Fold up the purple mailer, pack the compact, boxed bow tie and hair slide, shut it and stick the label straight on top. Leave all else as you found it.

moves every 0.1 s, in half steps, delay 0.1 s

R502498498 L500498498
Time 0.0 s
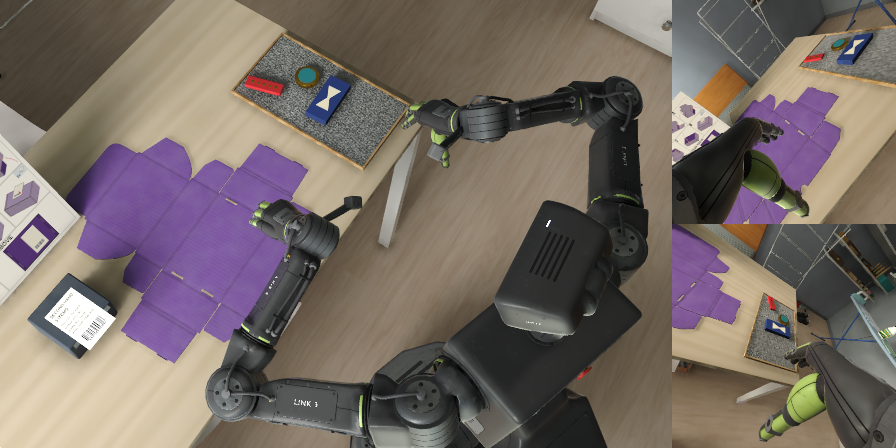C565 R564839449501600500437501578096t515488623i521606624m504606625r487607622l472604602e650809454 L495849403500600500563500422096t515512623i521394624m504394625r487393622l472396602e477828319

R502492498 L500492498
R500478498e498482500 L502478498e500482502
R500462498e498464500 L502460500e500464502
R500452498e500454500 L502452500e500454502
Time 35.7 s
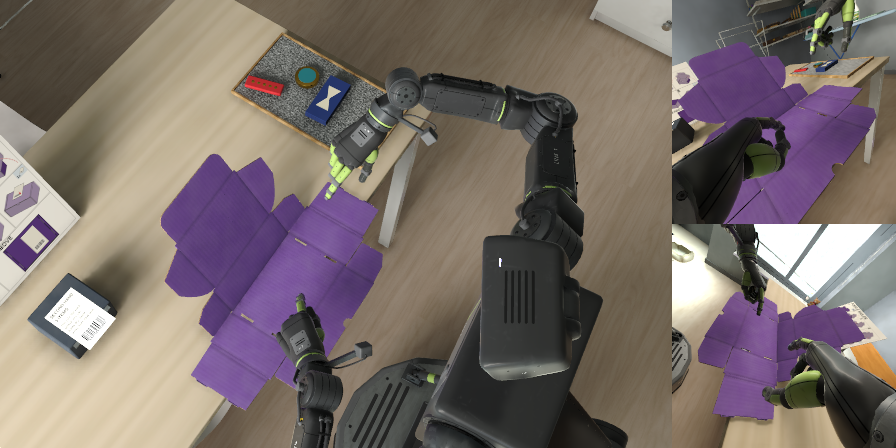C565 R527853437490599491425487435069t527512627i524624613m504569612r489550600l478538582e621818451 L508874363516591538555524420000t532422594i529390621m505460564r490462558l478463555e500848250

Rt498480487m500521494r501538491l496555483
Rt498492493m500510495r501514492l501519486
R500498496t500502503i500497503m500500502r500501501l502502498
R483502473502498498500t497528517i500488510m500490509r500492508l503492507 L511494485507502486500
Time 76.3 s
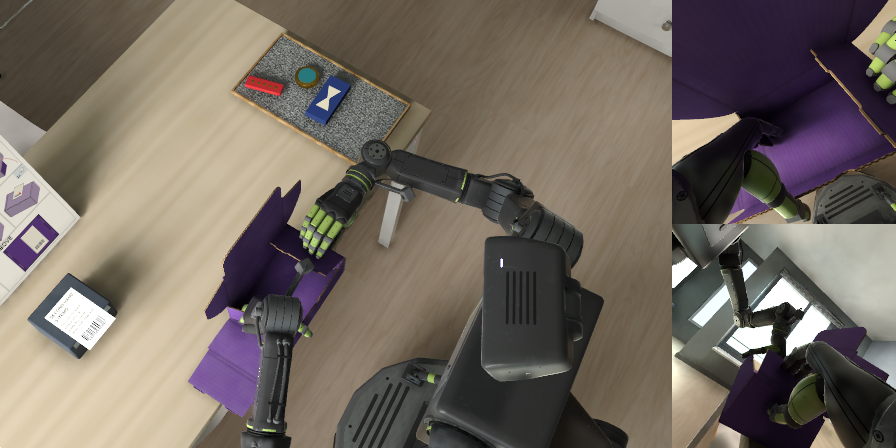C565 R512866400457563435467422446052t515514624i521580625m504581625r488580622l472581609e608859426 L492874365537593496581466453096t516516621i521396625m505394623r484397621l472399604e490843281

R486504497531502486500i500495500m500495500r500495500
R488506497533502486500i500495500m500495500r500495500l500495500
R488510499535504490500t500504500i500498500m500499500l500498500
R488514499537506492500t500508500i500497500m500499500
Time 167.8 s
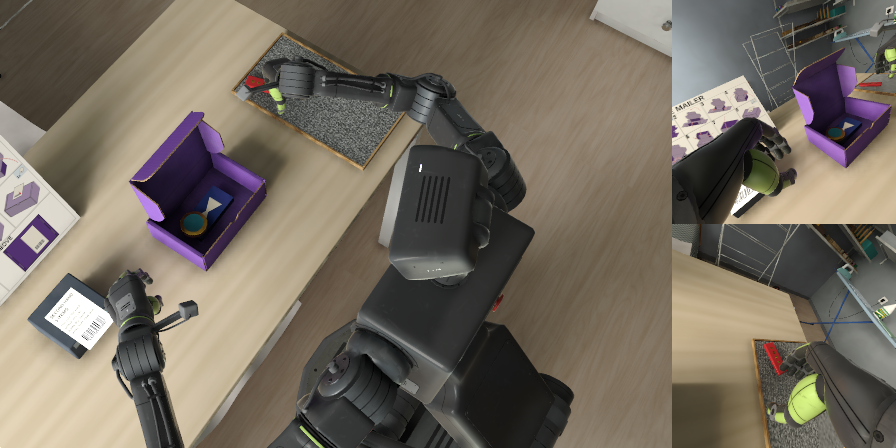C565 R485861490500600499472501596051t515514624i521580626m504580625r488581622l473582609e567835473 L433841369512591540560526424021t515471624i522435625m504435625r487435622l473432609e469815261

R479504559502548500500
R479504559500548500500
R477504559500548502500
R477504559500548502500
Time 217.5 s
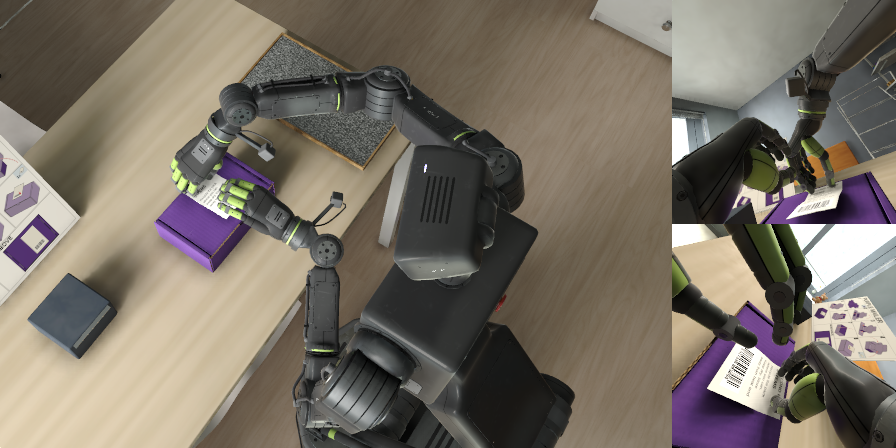C565 R449863436486599510433498426030t515524624i521569625m504569625r487570621l472572609e542821467 L467844423423540549542591491017t515469625i521438626m504437626r487437622l472435609e512875325

hold
hold
R502532500t502504500i500500501m500495500r500495500l500495500 L478496467494512500500t500510500i500489500m500490500r500490500l500490500
R502522500t501504501i500497501 L462490434488524501500t500522500i500478500m500482500r500479500l500479500
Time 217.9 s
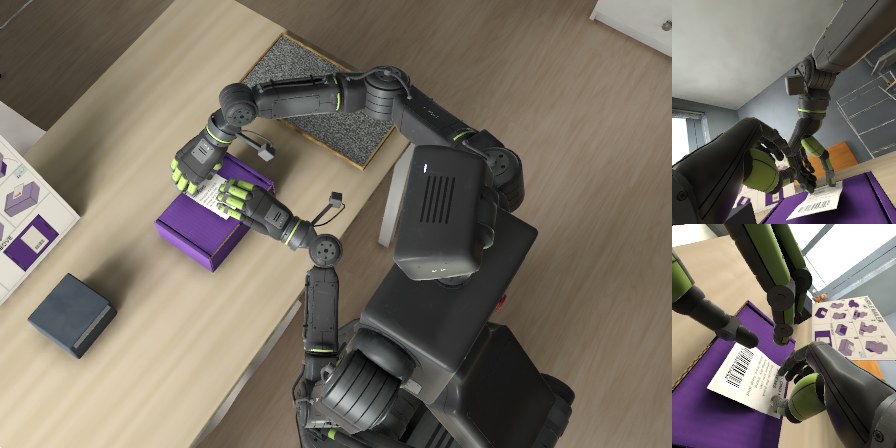C565 R449863436487599511433499426029t515525624i521569625m504569625r487570621l472572609e541821467 L466845423423541549541590490017t515469625i521437626m504437626r487437622l472434609e512875325

R500512498 L455486417486530503500t500533500i500469500m500469500r500470500l499474499e425480376
R502500498500502496500t500504500i500495500 L457486417486530503500t500532499i500468499m500465500r500465499l498471493
R504484498498510498500t501516496i500493498m500496499 L454484423488522503500t500523498i500478498m500474499r500476499l500480492
R506470496498520500500t502525492i500487496m500494498 L452484427492512504500t500514497i500487497m500485498r500486499
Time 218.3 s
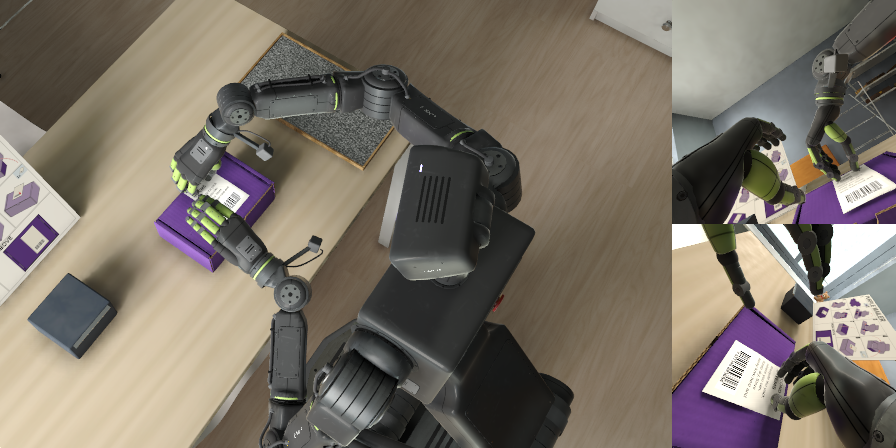C565 R449863436489599510432500427022t515528625i521566626m504564625r487565621l472567609e541821467 L457842406434545560536589472088t515504625i521401626m504402626r487401622l471402606e498871301

R508468492496536502500t500499500i500500501m500501500e513482515 L448482433498500504500r500495499
R513482491494546500500i500504502m500503501 L445484439502492504500i500497499l500496498
R508492494496532500500i500506502 L464492464
R504498498498512500500i500502500 L487498487
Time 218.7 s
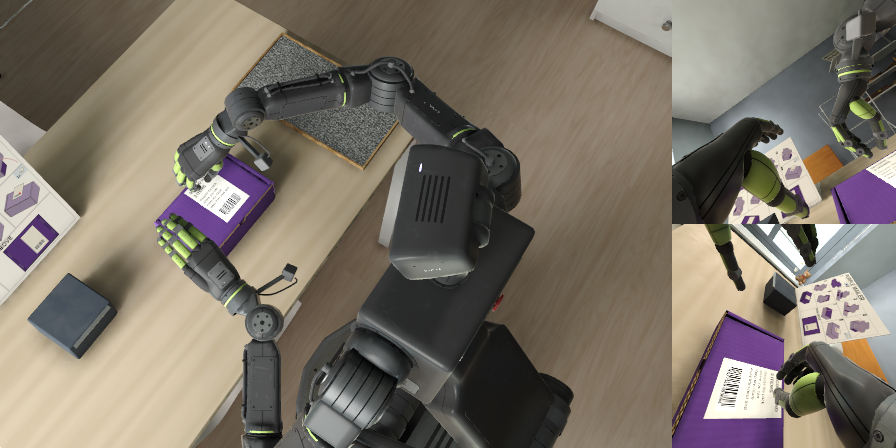C565 R450858435491599510415498447016t515533624i521563626m504564625r487565621l472567609e544818470 L445839393432544559533590471096t515513622i521393623m504393624r487392621l472396603e490861284

L498500500500498500500
hold
hold
R506498496498522500500 L481492475502494502500
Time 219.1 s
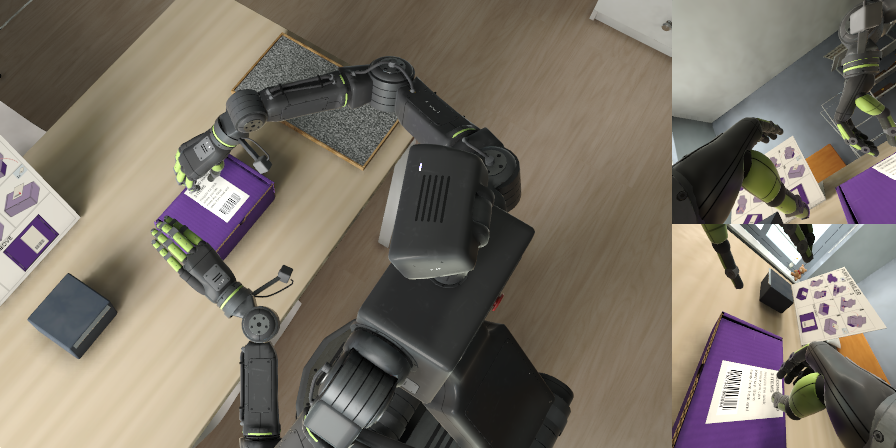C565 R450858435492599510414498449020t515530624i521564625m504564625r487565621l472567609e545818470 L444839393432544559534590471096t515514622i521393623m504392624r487392621l472394601e489861283

R510498495494544500500 L457486451502488504500
R511498491494554500500 L443484441504486504500
R511498491494554500500 L443486447504488504500
R511498489492554500500 L464492466502492502500
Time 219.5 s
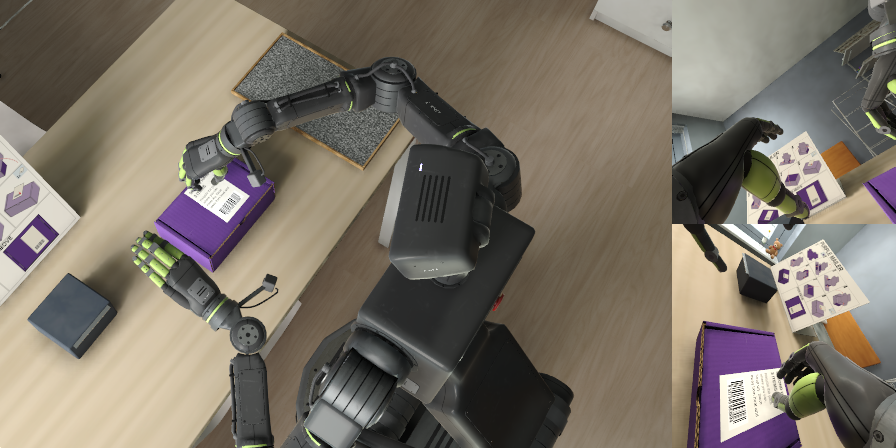C565 R452858433494599509403497477020t515530624i521564625m504564625r487565621l472567609e546819471 L435837383427541554534591476096t515514622i521393623m504392624r487392621l472394601e489857277

R511498491492556500500
R511498491492556500500
R511496491494554500500
R511498489494554500500
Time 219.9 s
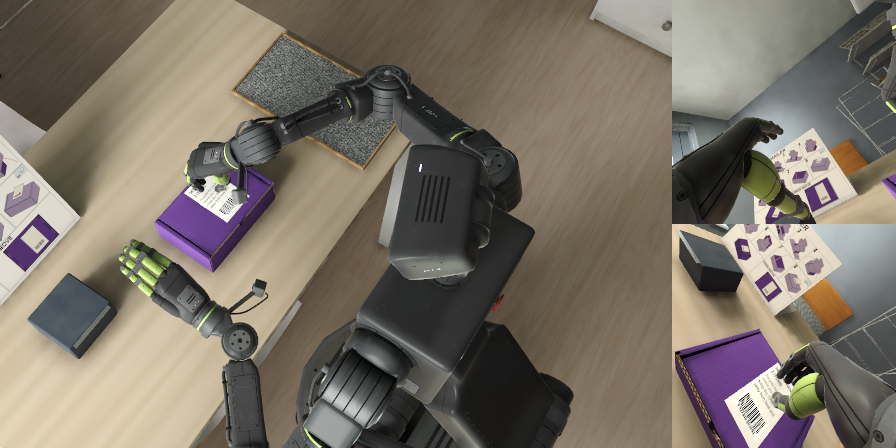C565 R454858431497600504402497518020t515530624i521564625m504564625r487565621l472567609e543822468 L432836380425541552534591477096t515514622i521393623m504392624r487392621l472394601e488855274

R511504489494552500500
R508516492494540500500
R506524496496524500500e491510487
R504528500
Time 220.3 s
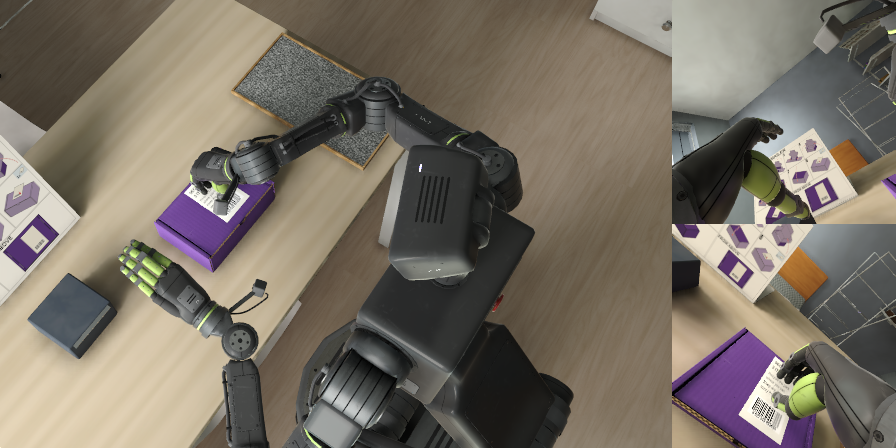C565 R455860429498600501413498549020t515530624i521564625m504564625r487565621l472567609e539825464 L432836380425541552534591477096t515514622i521393623m504392624r487392621l472394601e488855274

R502524500500502500500
hold
R504506498
R504506498500500498500
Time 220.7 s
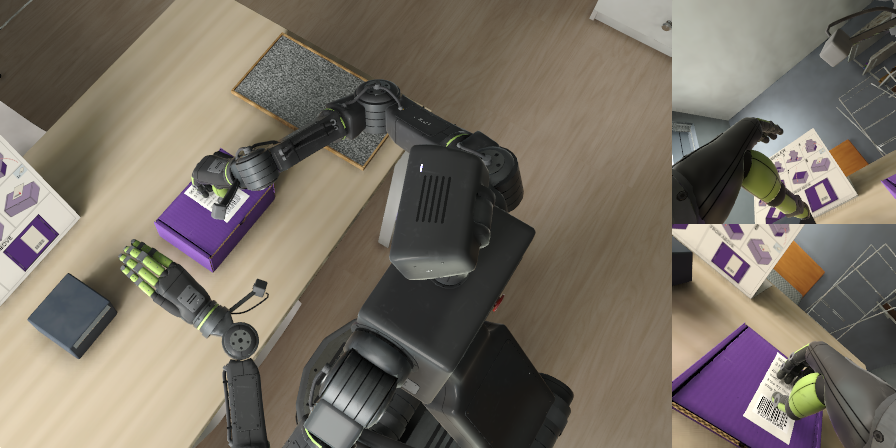C565 R455864429498600501414497551019t515530624i521564625m504564625r487565621l472567609e539827463 L432836380425541552534591477096t515514622i521393623m504392624r487392621l472394601e488855274

Ri500501500
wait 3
L504496500
Rt501499501i500501501 L508494500
Rm500501500 L508494500
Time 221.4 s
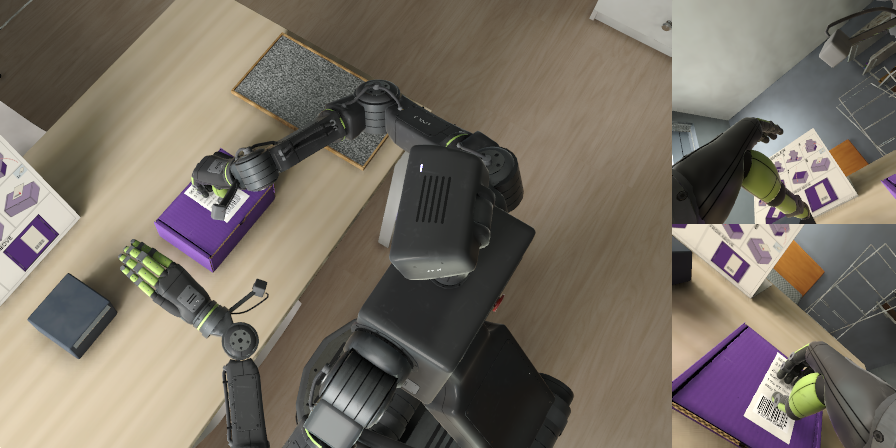C565 R455864429498600501414498552019t515530624i521564625m504564625r487565621l472567609e539827463 L432836380425541552534591477096t515514622i521393623m504392624r487392621l472394601e488855274

hold
hold
R502508500t501494500i500506500m500504500r500504500l500504500
Rt501480500i500520500m500515500r500511500l500513500
R504510500t501464498i500535498m500522500r500527500l498525499
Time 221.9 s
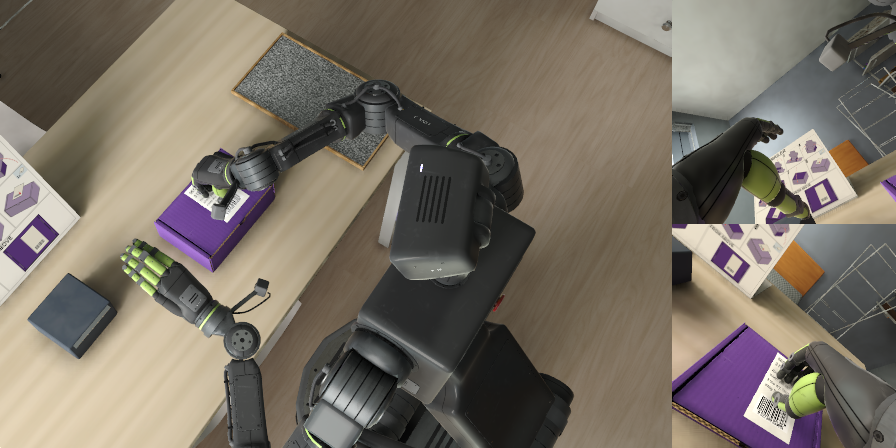C565 R455863429498600501414498552020t515530624i521564625m504566625r487566621l472567609e539826463 L433836380425541552534591477096t515514622i521393623m504392624r487392621l472394601e488855274

Rt502456496i500540497m500530500r500525501l498526496
Rt501462493i500537494m500527499r500519501l501518496
R502508502t500489498i500518496m500526498r500511499l502508497
Rt499507502i500497501m500522498
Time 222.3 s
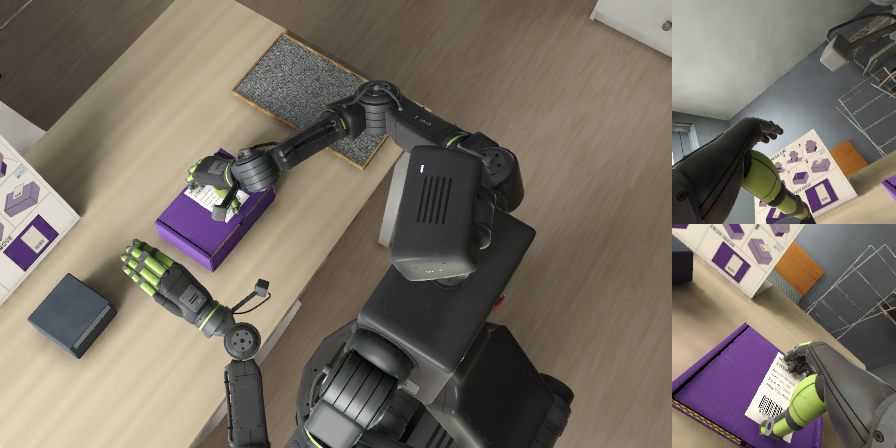C565 R456864429498600502414497551096t517487622i521605623m504590624r487593623l471595607e539827463 L433836380425541552534591477096t515514622i521393623m504392624r487392621l472394601e488855274

Rt498513504i500488504m500516499
Rm500508500
Rt499503501i500502500m500504500r500507500l499507497
Rt500519503i500492504m500488503r501500500l500502499
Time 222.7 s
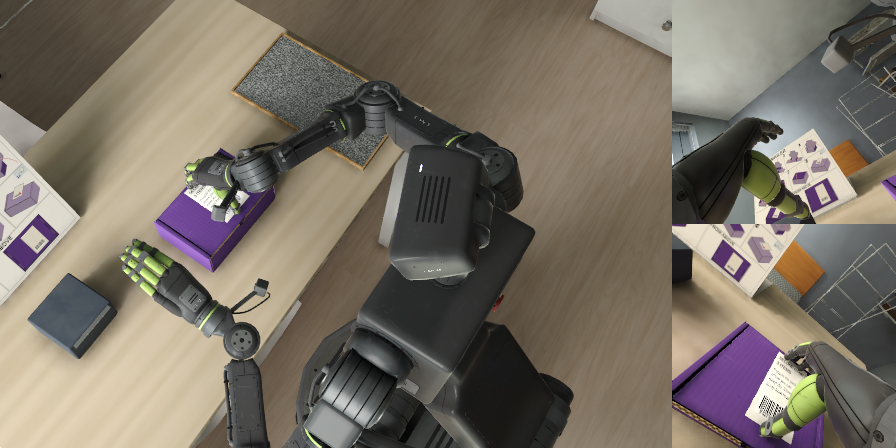C565 R455864429498600502414497552096t515491623i521603624m504612623r487599621l473597606e539827463 L432836380425541552534591477096t515514622i521393623m504392624r487392621l472394601e488855274

Rt501530503i500486505m500483503r500499500
Rt501536501i500481504m500482502l500498501
R504506500t501531500i500484503
Rt501523498i500491501m500491501
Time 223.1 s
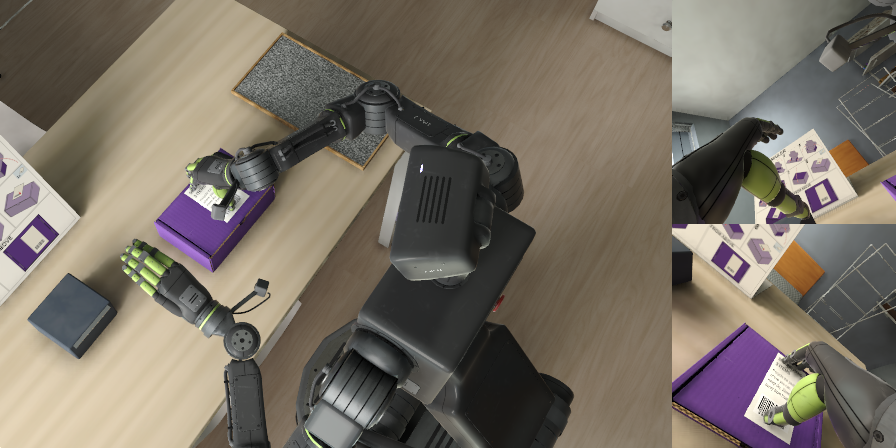C565 R455863429498600501414498552072t515509626i521592628m504600625r487599621l472599605e539827463 L433836380425541552534591477096t515514622i521393623m504392624r487392621l472394601e488855274

Rt501507499i500497498m500496500
Rt500493500i500502498m500499500
Rt500483501i500506498m500502500
Rt499476499i500508497m500501500r500494500l500495502
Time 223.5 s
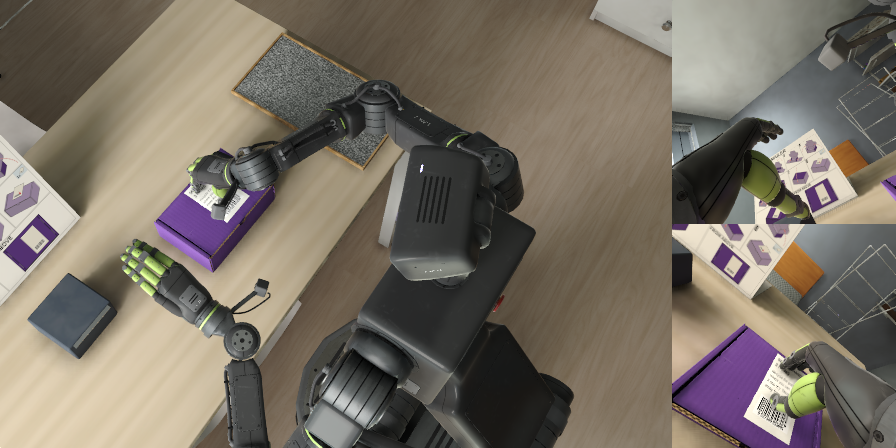C565 R455863429497600501414497552048t516525625i521585628m504591625r487599621l472599605e539827463 L433836380425541552534591477096t515514622i521393623m504392624r487392621l472394601e488855274

Rt499466498i500515497m500506500r500499500l500500501
Rt499464496i500510498r500501500
Rt499475495i500505500m500506500r500503500
Rt500498499m500506500
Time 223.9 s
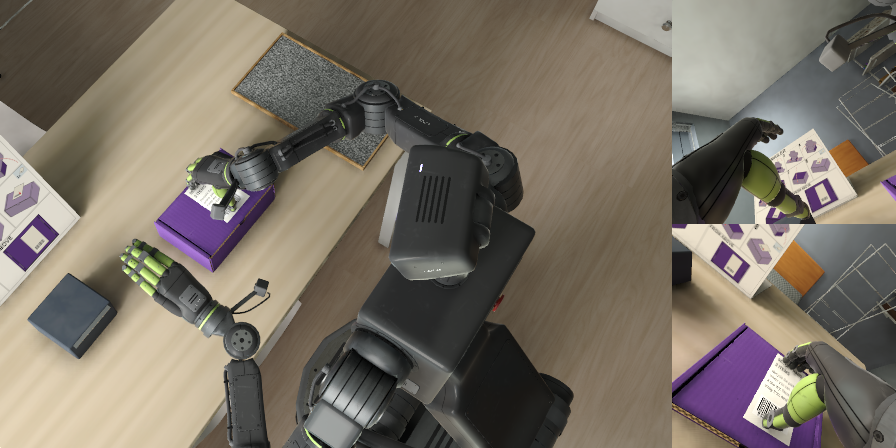C565 R455864429498600502414497552088t515494624i521599625m504594625r487597621l472598606e539827463 L433836380425541552534591477096t515514622i521393623m504392624r487392621l472394601e488855274

Rt500508502m500506501
Rm500506501
Rm500506501
Rm501507501
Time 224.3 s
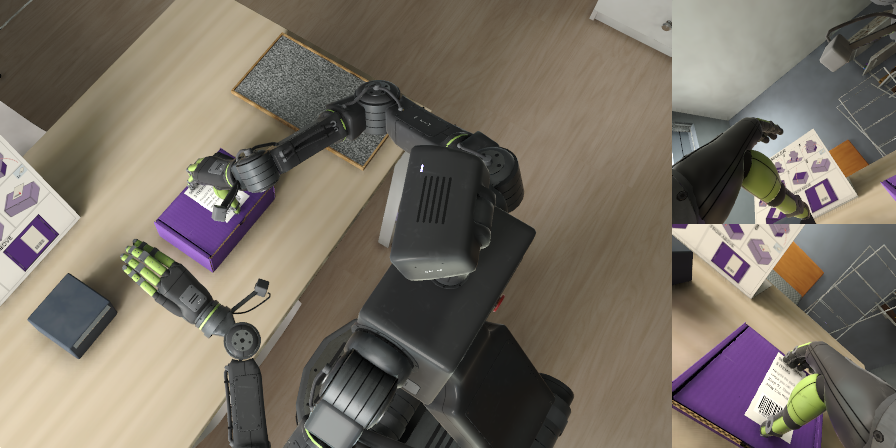C565 R456864429497600502414497552089t515493624i521598626m504596625r487599621l472597606e539827463 L433836380425541552534591477096t515514622i521393623m504392624r487392621l472394601e488855274

Rt500501500
R502506502
R500496502500500500500m500507501
R498486504502500502500
R492480508504498506500m500501500
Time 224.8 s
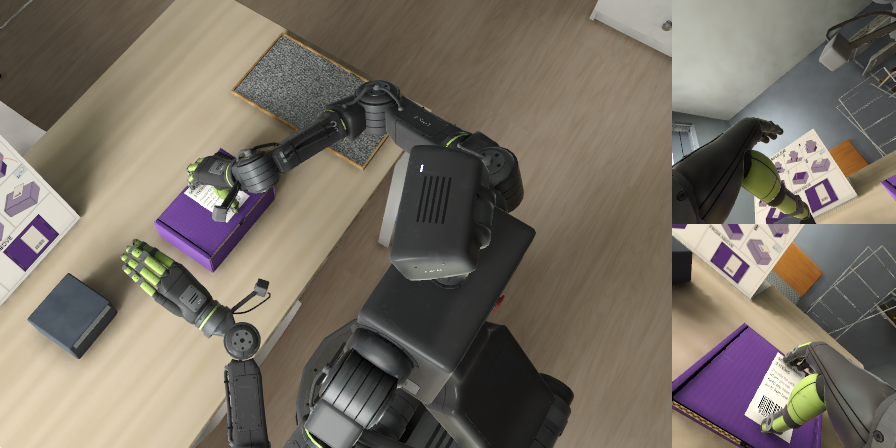C565 R455863429497600503415496552091t515495624i521598626m504603626r487599621l472597606e539827463 L433836380425541552534591477096t515514622i521393623m504392624r487392621l472394601e488855274

R489482509507498510500m500496500
R491496510505500510500m500495499
R494508506504500506500
R498516504
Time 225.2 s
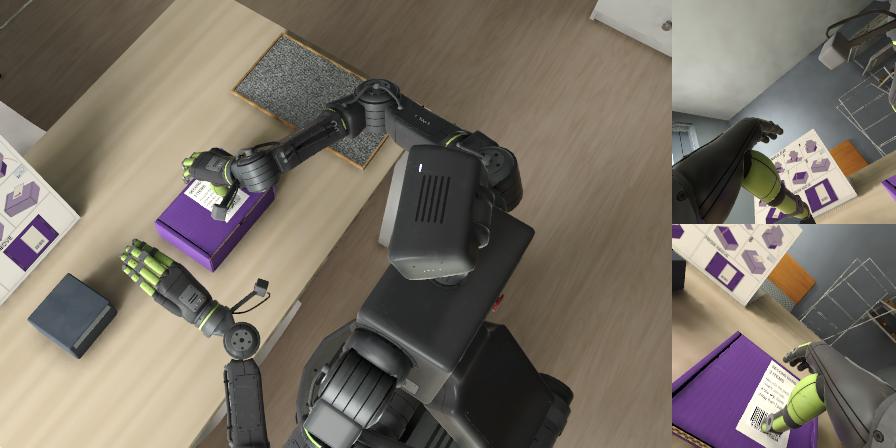C565 R453862431491599506415489551089t515495624i521598626m504600625r487599621l472597606e539826463 L433836380425541552534591477096t515514622i521393623m504392624r487392621l472394601e488855274

R502516502
hold
Rt500501500
R504510500t500501500
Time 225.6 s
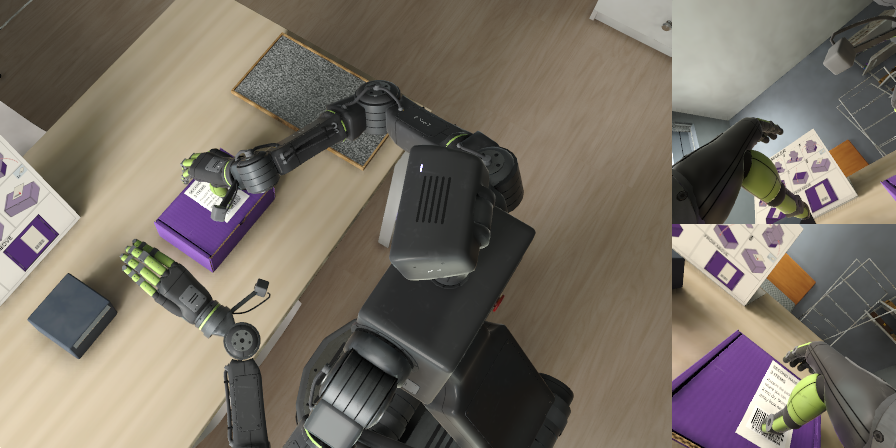C565 R452863431490599507415488551089t515494624i521598626m504599625r487599621l472597606e539827463 L433836380425541552534591477096t515514622i521393623m504392624r487392621l472394601e488855274

hold
Rt500496499i500506499m500506500r500506500l500506497
R504502500t500491498i500509498m500509500r500508500
R504494500t500490497r500508499l500506497
R504480498t500491497l500504498
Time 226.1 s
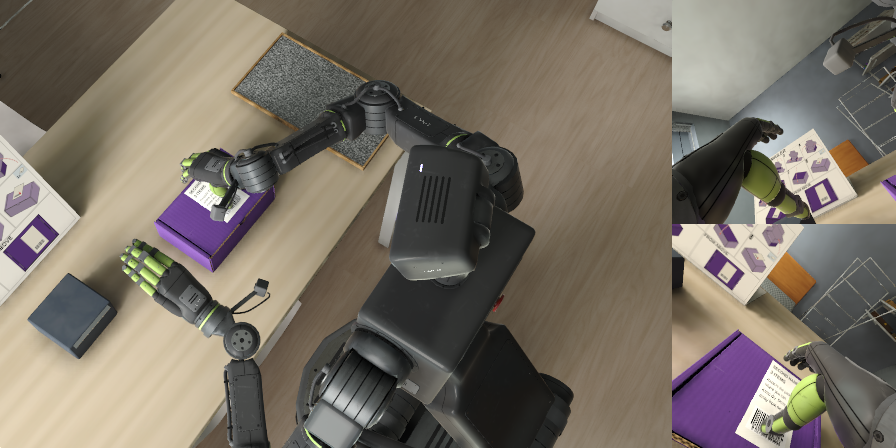C565 R452863431491599506415489551096t515492624i521604625m504604625r487604622l472602604e539827463 L432836380425541552534591477096t515514622i521393623m504392624r487392621l472394601e488855274

R506462500t500497499
R514438509500498504500t500501501e505470518
R527424522496496506500e522464533
R554440541492490508500
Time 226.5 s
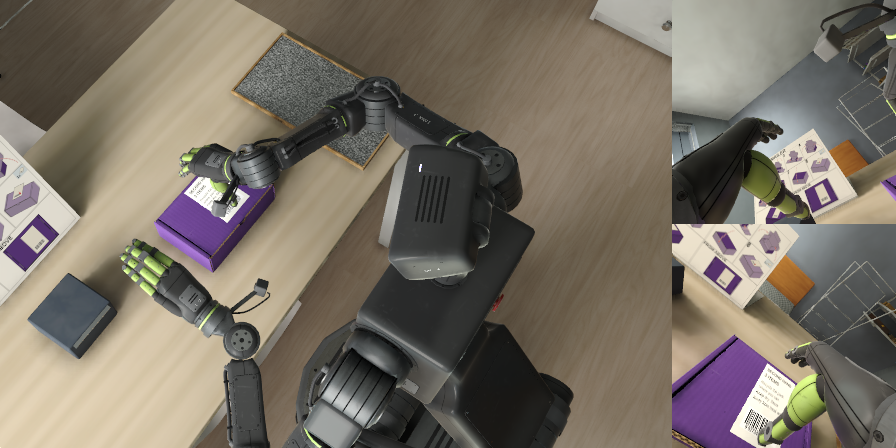C565 R453856432490599507415488550096t515484621i521607624m504607625r487608621l472605602e539824464 L432836380425541552534591477096t515514622i521393623m504392624r487392621l472394601e488855274

R579470559489484511500
R590484569487482513500
R590488571487482513500
R588488569487482513500e652480539
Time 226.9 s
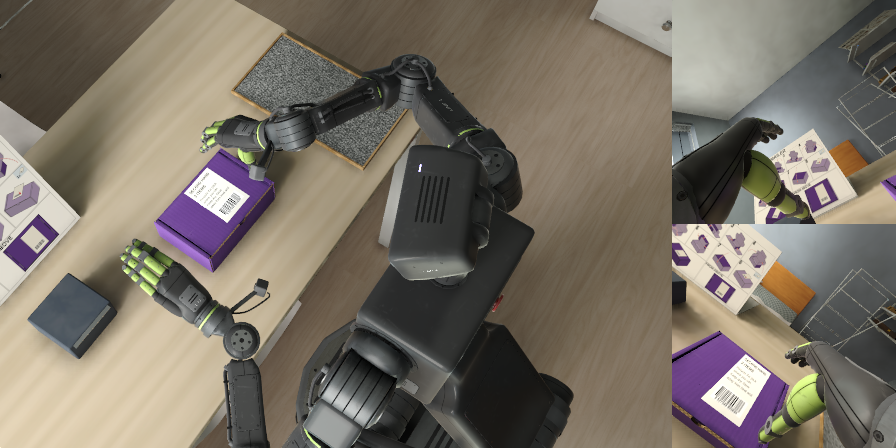C565 R467847443482598498411485543096t515486622i521607624m504608625r487608621l472605602e560822477 L433836380425541552534591477096t515514622i521393623m504392624r487392621l472394601e488855274

R586490567485482513500e653466525
R586488567485484513500e652456511
R586488567485484513500
R587488565485482513500
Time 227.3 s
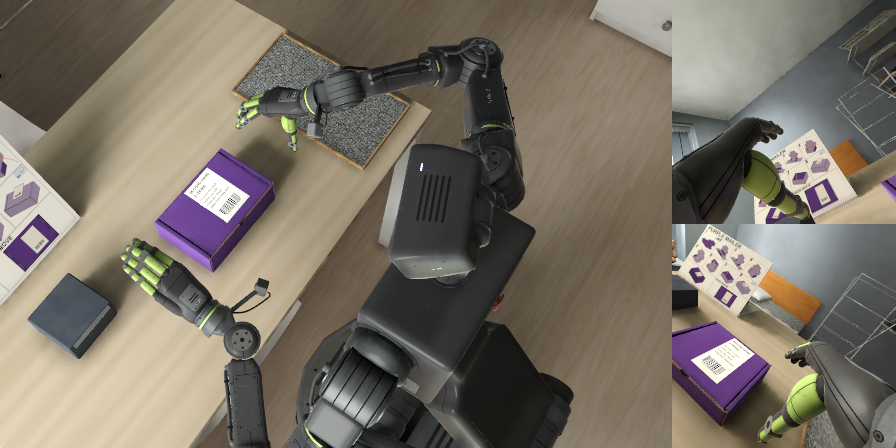C565 R485845457473595485408479533096t515486622i521607624m504608625r487608621l472605602e592815482 L433836380425541552534591477096t515514622i521393623m504392624r487392621l472394601e488855274

R581488563487484513500
R550490541491490510500
hold
hold
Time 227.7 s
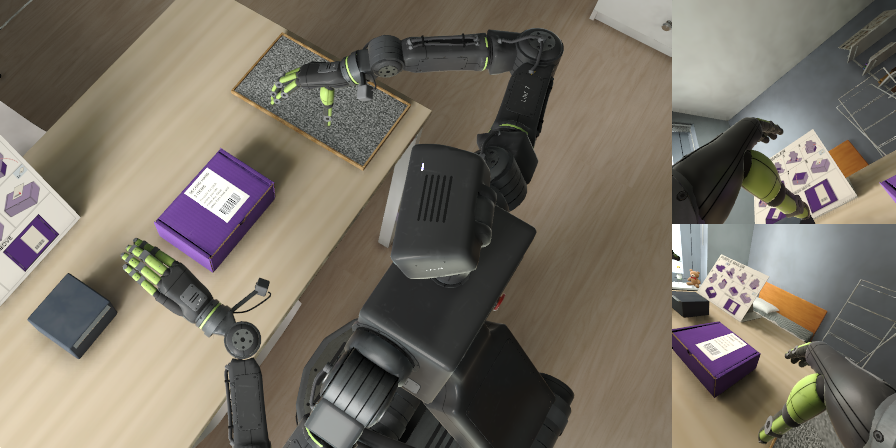C565 R501843469467591474407474526096t515486622i521607624m504608625r487608621l472605602e615805479 L433835380425541552533591477096t515514622i521393623m504392624r487392621l472394601e488855274

hold
hold
hold
hold
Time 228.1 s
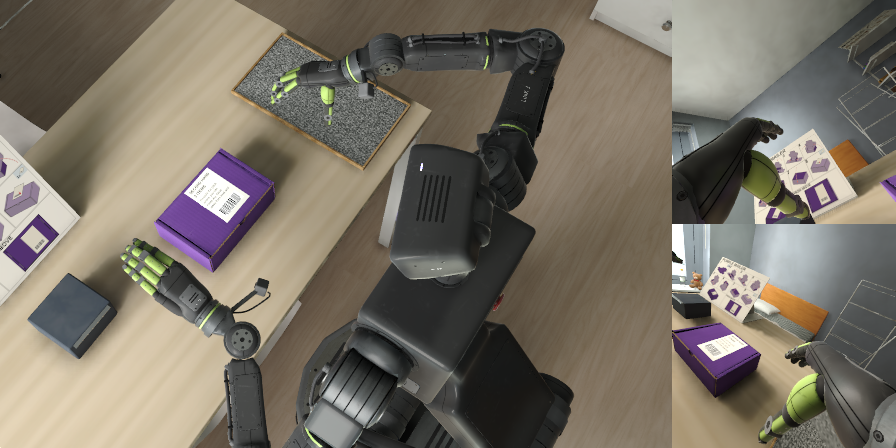C565 R500843469467591473407474525096t515486622i521607624m504608625r487608621l472605602e615805479 L433836380425541552534591477096t515514622i521393623m504392624r487392621l472394601e488855274

hold
hold
hold
hold
